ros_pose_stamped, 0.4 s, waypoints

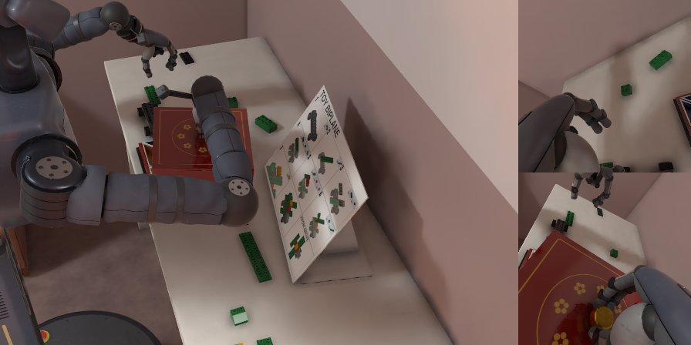R 436 134 216, -7 5 -100, 36 93 3, 21, tips 15 28 124, 25 63 125, 7 65 126, -10 43 56, -22 42 51. L 402 449 201, 0 0 -100, -95 -32 0, 50, tips 15 -14 125, 24 -79 125, 6 -79 125, -10 -40 66, -21 -39 60. Camera 108 -1206 1304, 25 70 -67, 94 -33 1
right_pose: {position: {x: 0.4362, y: 0.1342, z: 0.2163}, orientation: {x: -0.183, y: -0.982, z: -0.020, w: 0.038}}
right_gripper: {position: 0.0206}
right_thumb: {thumb_x: 0.0150, thumb_y: 0.0280, thumb_z: 0.1243}
right_index: {index_x: 0.0251, index_y: 0.0626, index_z: 0.1252}
right_middle: {middle_x: 0.0075, middle_y: 0.0646, middle_z: 0.1259}
right_ring: {ring_x: -0.0097, ring_y: 0.0426, ring_z: 0.0561}
right_little: {little_x: -0.0219, little_y: 0.0416, little_z: 0.0510}
left_pose: {position: {x: 0.4015, y: 0.4494, z: 0.2014}, orientation: {x: -0.812, y: 0.583, z: 0.001, w: 0.002}}
left_gripper: {position: 0.0500}
left_thumb: {thumb_x: 0.0153, thumb_y: -0.0141, thumb_z: 0.1247}
left_index: {index_x: 0.0235, index_y: -0.0791, index_z: 0.1253}
left_middle: {middle_x: 0.0063, middle_y: -0.0791, middle_z: 0.1250}
left_ring: {ring_x: -0.0098, ring_y: -0.0404, ring_z: 0.0662}
left_little: {little_x: -0.0214, little_y: -0.0390, little_z: 0.0596}

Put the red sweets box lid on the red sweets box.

right_pose: {position: {x: 0.4264, y: 0.2309, z: 0.1413}, orientation: {x: -0.070, y: -0.996, z: -0.035, w: 0.043}}
right_gripper: {position: 0.0055}
right_thumb: {thumb_x: 0.0200, thumb_y: 0.0590, thumb_z: 0.1123}
right_index: {index_x: 0.0217, index_y: 0.0476, index_z: 0.1196}
right_middle: {middle_x: 0.0060, middle_y: 0.0475, middle_z: 0.1179}
right_ring: {ring_x: -0.0098, ring_y: 0.0421, ring_z: 0.0563}
right_little: {little_x: -0.0216, little_y: 0.0416, little_z: 0.0509}
left_pose: {position: {x: 0.4012, y: 0.4495, z: 0.2015}, orientation: {x: -0.812, y: 0.583, z: 0.000, w: 0.002}}
left_gripper: {position: 0.0497}
left_thumb: {thumb_x: 0.0154, thumb_y: -0.0141, thumb_z: 0.1247}
left_index: {index_x: 0.0236, index_y: -0.0786, index_z: 0.1252}
left_little: {little_x: -0.0207, little_y: -0.0391, little_z: 0.0592}
